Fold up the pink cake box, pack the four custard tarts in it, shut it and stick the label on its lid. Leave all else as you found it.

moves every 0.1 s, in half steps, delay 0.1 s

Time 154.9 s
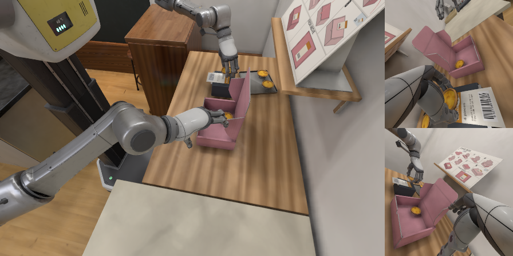C554 R507610327533593519580462546104t509490633i525613635m506613635r488613631e394589266 L534632426514599504473500596051t513486634i525422635m506416635r489423631e464583514

L425500426500506500500t499494500
L435502421500506500500t499494500
L445504412498508502500t499494500
L463506407498510502500t499494500
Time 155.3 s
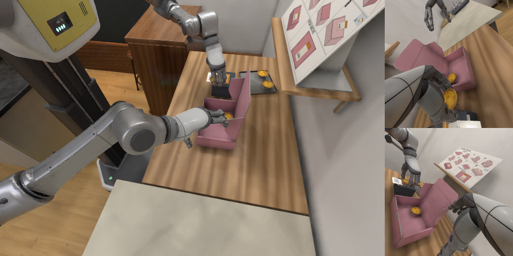C554 R507610327533593519580462546104t509490633i525613635m506613635r488613631e394589266 L521633410514599503478500597051t513486634i525422635m506416635r489423631e463591506

L476508403500510500500t499494500
L483508399500510500500t499494500
L485508399500512500500t499494499
L485508399498512500500t498494499
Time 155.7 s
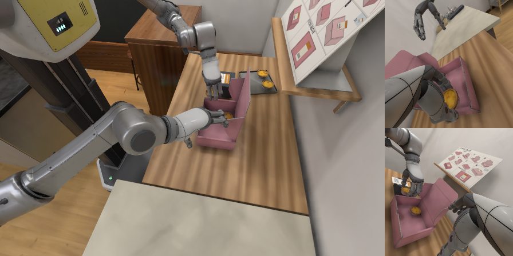C554 R507610327533593519580462546104t509490633i525613635m506613635r488613631e394589266 L517635389513599503485499599050t513486634i525422635m506416635r489423631e470596490

L486508401498512500500t498494499
L485508405498510498500t498494500
L487506417500510498500t498494500
L493502448t498494500i500505500
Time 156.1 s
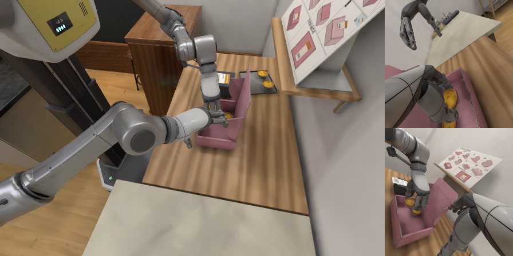C554 R507610327533593519580462546104t509490633i525613635m506613635r488613631e394589266 L515637370514599501493500600050t513485634i525423635m506416635r489423631e475599474

Lt498494499
L498498502t498495499
Lt498495499
Lt497495499
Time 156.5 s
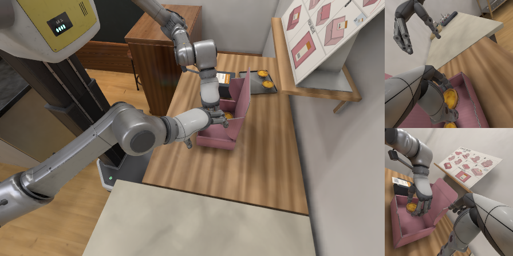C554 R507610327533593519580462546104t509490633i525613635m506613635r488613631e394589266 L514637367514599501494500600050t513485634i525423636m506416635r489423631e475599472

Lt497494499
L498498502t497494500
L499498504t497494500
Lt497495500
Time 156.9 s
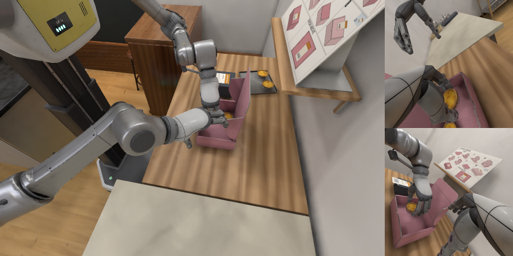C554 R507610327533593519580462546104t509490633i525613635m506613635r488613631e394589266 L514637367514599501494500600050t513485634i525423636m506416635r489423631e475599472

Lt497494499
Lt497494499
Lt497494499
L510506498t497495499
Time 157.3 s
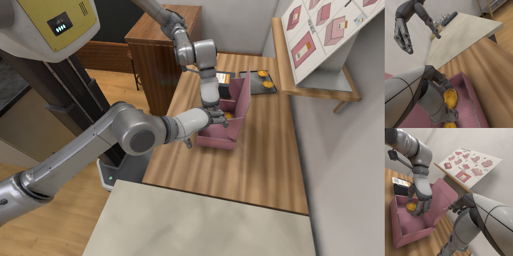C554 R507610327533593519580462546104t509490633i525613635m506613635r488613631e394589266 L514637367514599501494500600049t513485634i525423636m506416635r489423631e475599472

L527522491t497495499
L538536485t497495499
L543542482t497495500i500504499
L544542484t497495500
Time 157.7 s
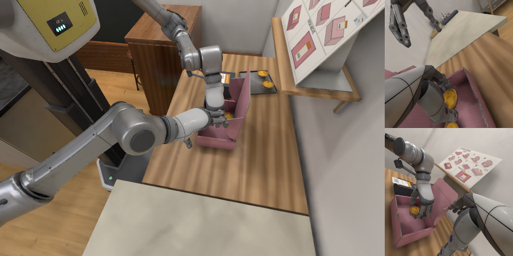C554 R507610327533593519580462546104t509490633i525613635m506613635r488613631e394589266 L522644364513599501494500600050t513485634i525423636m506416635r489423631e477598467

L542540484t497493500i499506499m500502500
L536538487t497492499
L524536489t497493499
L513534494t497493499
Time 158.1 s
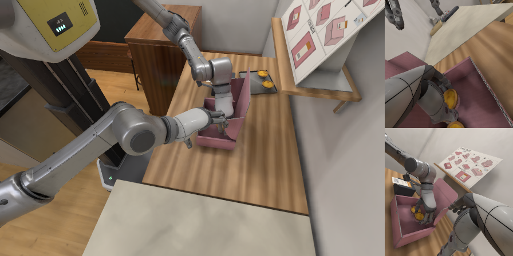C554 R507610327533593519580462546104t509490633i525613635m506613635r488613631e394589266 L529653361513599501494500600049t513485634i525423636m506417635r489423631e479597461

L504528497t497493499
L500518500t497493499
L498508502t497493499
Lt497493499
